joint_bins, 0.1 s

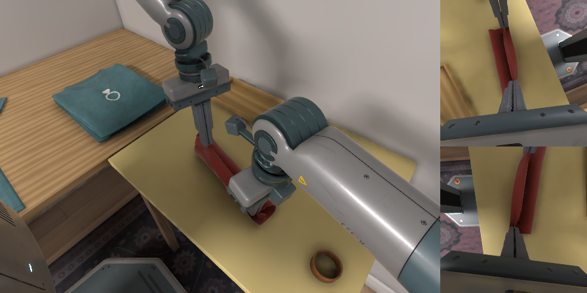R joints 88 51 -86 131 -90 85 0, 465 -193 871, 3 14 -99, 98 -18 0, 2. L joints 128 10 -130 111 128 -45 149, 505 -8 913, -4 -13 -99, -97 23 1, 2. Torso joints 599. Base. Camera 256 -320 1343, 45 48 -76, 71 -71 -3

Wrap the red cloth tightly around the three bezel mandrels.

128 127 128 123 128 128 124 0 124 126 127 119 130 125 124 0 128 128 128 128
